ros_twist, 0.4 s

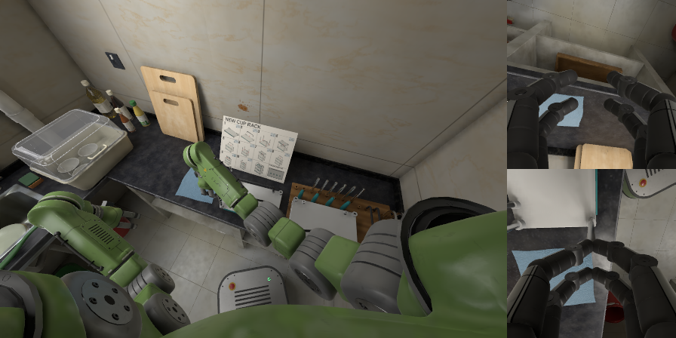R 491 111 174, -1 -1 -100, -90 43 0, 0, tips 19 -4 146, 18 7 147, -18 6 146, -18 -5 146. L 396 436 205, 22 -6 -97, 26 96 0, 32, tips 18 24 146, 18 -24 147, -18 -24 147, -18 24 147. Base. Camera 102 -10 858, 57 -9 -81, -16 -99 0

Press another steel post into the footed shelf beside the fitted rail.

right_twist: {linear: {x: 0.001, y: -0.161, z: 0.060}, angular: {x: 0.00, y: 0.00, z: 0.00}}
right_gripper: {position: 0.034}
right_thumb: {thumb_x: 0.000, thumb_y: -0.067, thumb_z: 0.013}
right_index: {index_x: 0.000, index_y: 0.081, index_z: 0.018}
right_middle: {middle_x: 0.000, middle_y: 0.077, middle_z: 0.016}
right_ring: {ring_x: 0.000, ring_y: -0.077, ring_z: 0.017}
left_twist: {linear: {x: 0.002, y: 0.000, z: -0.001}, angular: {x: 0.00, y: 0.00, z: 0.00}}
left_gripper: {position: 0.032}
left_thumb: {thumb_x: 0.000, thumb_y: 0.000, thumb_z: 0.000}
left_index: {index_x: 0.000, index_y: 0.000, index_z: 0.000}
left_middle: {middle_x: 0.000, middle_y: 0.000, middle_z: 0.000}
left_ring: {ring_x: 0.000, ring_y: 0.000, ring_z: 0.000}
cmd_vel: {linear: {x: 0.000, y: 0.000}, angular: {z: 0.000}}
